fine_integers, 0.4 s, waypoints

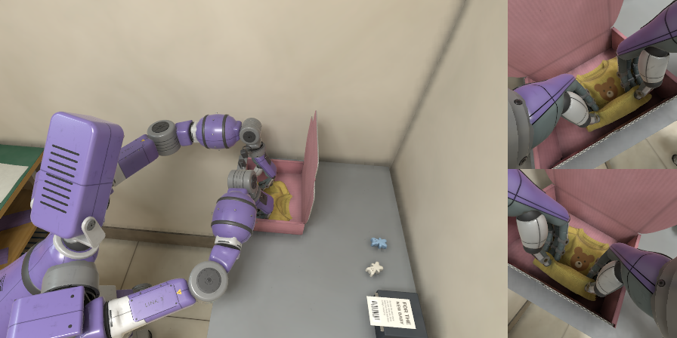R 608 127 40, -26 29 -92, 90 -26 -34, 7, tips 15 35 125, 21 57 126, 4 57 125, -13 57 122. L 644 217 42, -39 -4 -92, -85 41 34, 6, tips 15 -35 125, 21 -56 125, 4 -57 125, -13 -57 121. Base. Camera 416 -528 1002, 19 64 -74, 96 -27 1
60755,12722,4048,-22209,-16067,589,692,1497,3515,12494,2103,5678,12554,405,5737,12509,-1284,5674,12185,64388,21694,4244,15130,-23227,-2601,617,1481,-3534,12495,2118,-5606,12531,394,-5695,12548,-1252,-5703,12128,0,0,0

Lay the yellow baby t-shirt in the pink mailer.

60975,12661,4326,-22209,-16068,591,1372,1394,3056,12441,2099,6129,12524,405,6170,12513,-1284,6117,12181,64593,21599,4474,15128,-23229,-2602,1280,1434,-3132,12385,2111,-6036,12505,392,-6117,12524,-1242,-6240,12120,9,-11,0
